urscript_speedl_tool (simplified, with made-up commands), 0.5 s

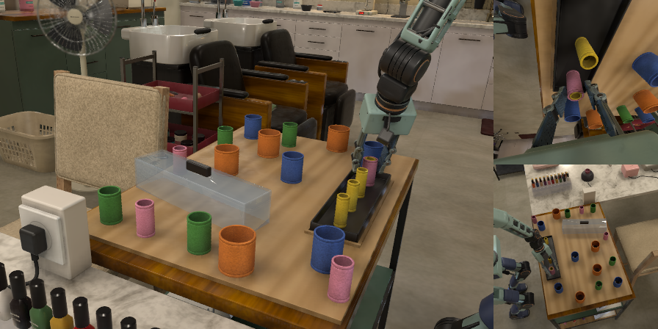R 294 381 979, 0 89 46, -100 0 0, 44. Base. Camera 443, 2 37 93, 100 -4 0

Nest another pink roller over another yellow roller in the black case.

speedl(in_tool([-0.043, 0.007, -0.085, -0.01, 0.00, -0.01]), a=5)
rq_move(175)
set_base([0.000, 0.000, 0.000])
